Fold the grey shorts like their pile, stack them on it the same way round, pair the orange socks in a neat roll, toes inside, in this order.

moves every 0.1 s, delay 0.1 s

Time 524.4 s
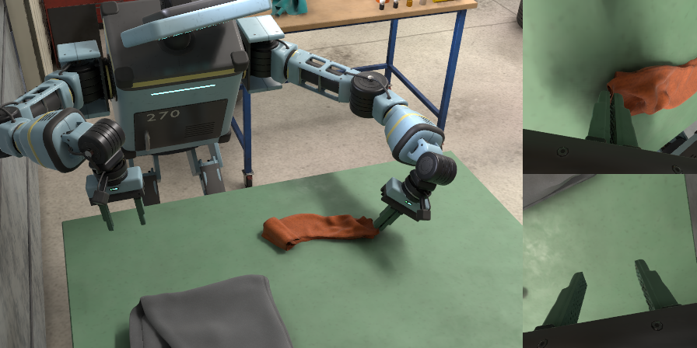C537 R431737522511599502402511485058e360701558 L575775561447585506416447509010e573717628

hold
L500500500500500500508
hold
hold
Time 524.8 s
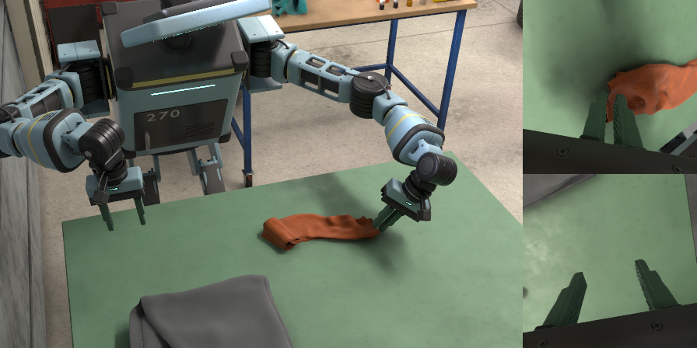C537 R431737522511599502402511485058e360701558 L575775561447585506416447509017e573717628

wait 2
L502499501500498500500
L505498502500496500500e504495505
L507497504500494501503
L508496505500492502500
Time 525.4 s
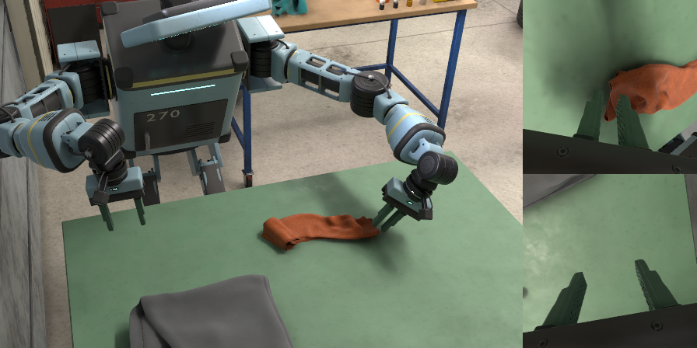C537 R431737521511599502402511485058e360701558 L576775562447585504416447506018e574716629

L508495505500490502500
L506496505500491502500
L502497505500492502500
L500497505500492502500
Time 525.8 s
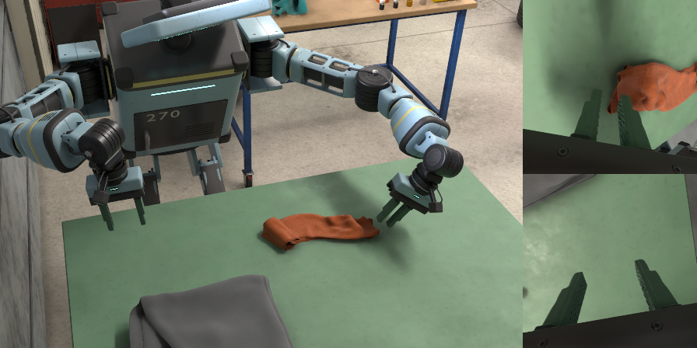C537 R431737522511599502402511485058e360701558 L579773564445583497417445495021e577716635

L499497506500493502500
L498497507499493503500
L497497509499493503500
L497497510500493502500
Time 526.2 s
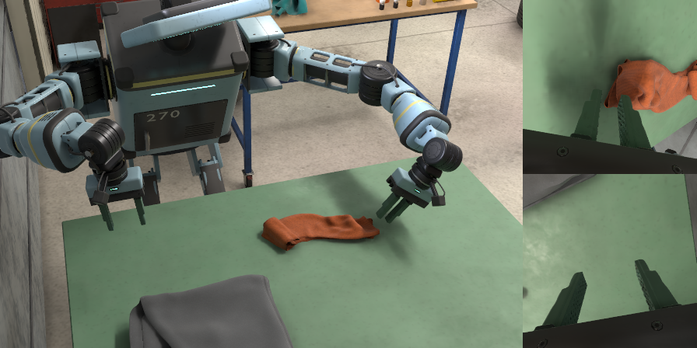C537 R431737522511599502402511485058e360701558 L579772567443581490420442486021e581715643

L496497511500494502500
L496498511499495503500
L498499507499496502500
hold
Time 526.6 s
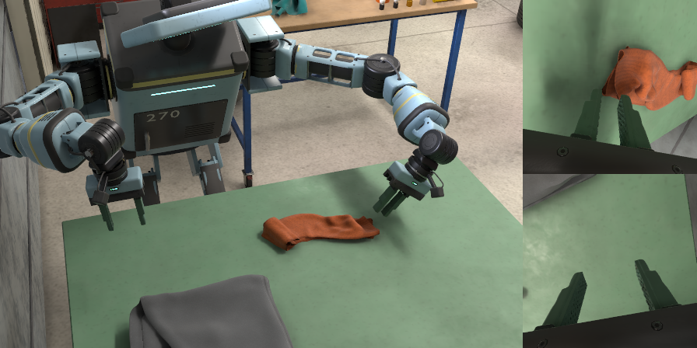C537 R431737522511599502402511485058e360701558 L577770571441579484424439479021e584715652

hold
hold
L497503497501498499500
L494507495501495498500
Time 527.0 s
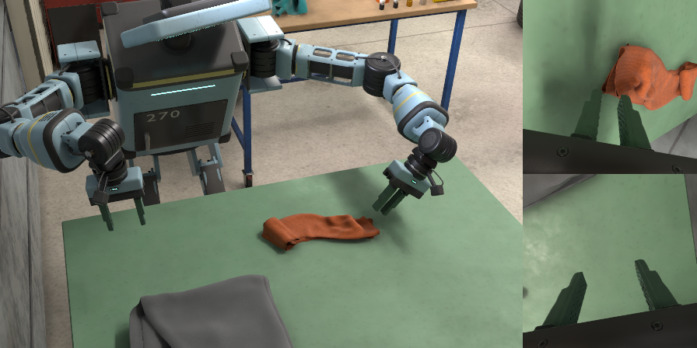C537 R431737521511599502402511485058e360701558 L577770572441579483424439478021e585715653

L493508494501495497500
L495507495501495497497
L495505495500496498500
L495504496500497499500
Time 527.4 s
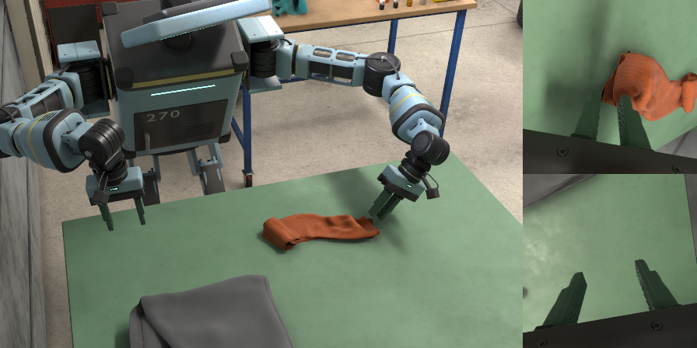C537 R431737522511599502402511485058e360701558 L574773569445581480424442472020e585716654

L494503497500498500500
L494503498500498500500e500497501
L495502498
L495501498500499500500
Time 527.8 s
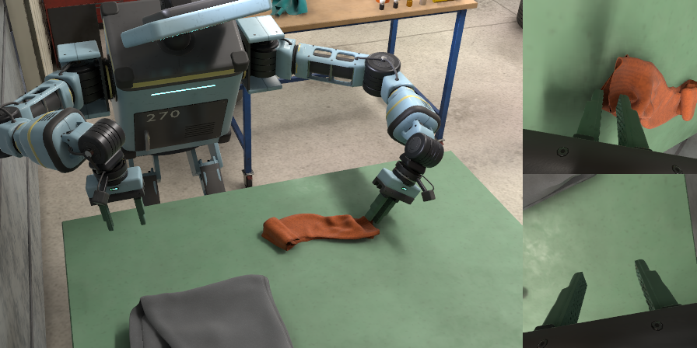C537 R431737522511599502402511485058e360701558 L572775568447582478424443469018e585715654

L494501498
L494500497
L493500497500500501500
L493500497
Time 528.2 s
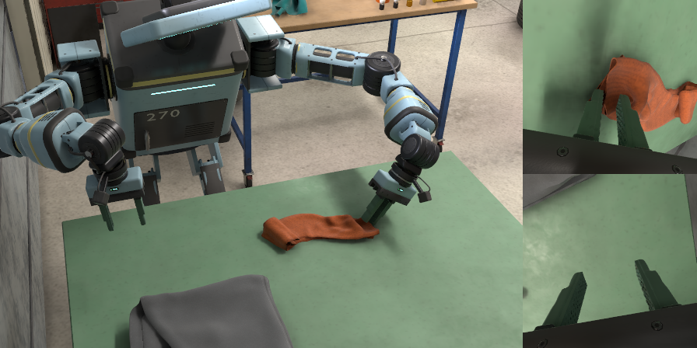C537 R431737522511599502402511485058e360701558 L569775567447582478425443468018e585715654

L495500498500500501500
L496500498
L497499499
L499499499500500498495
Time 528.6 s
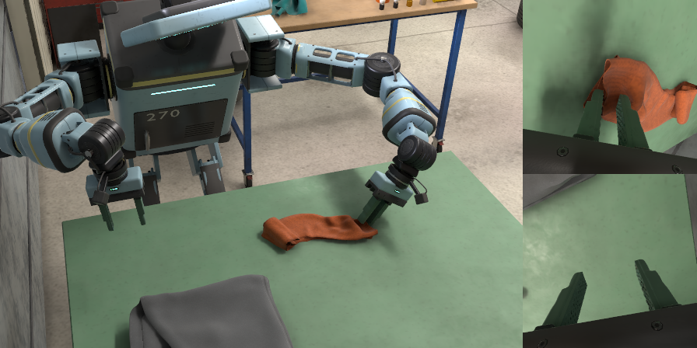C537 R431737522511599502402511485058e360701558 L567775566446581478426442468018e585715653

L501500500501500497500
L501501501502500496493
L502501501502500494500
L502501500502500494497
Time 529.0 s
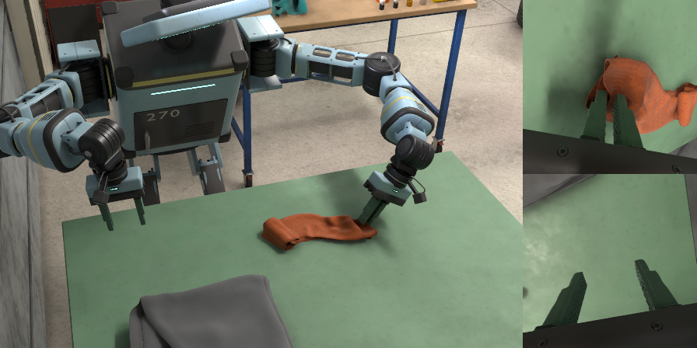C537 R431737522511599502402511485058e360701558 L567775566449584479423445467010e585715653

L502501501502500494500
L502501501503500494497
L502501501502500496500
L501501500501500497500
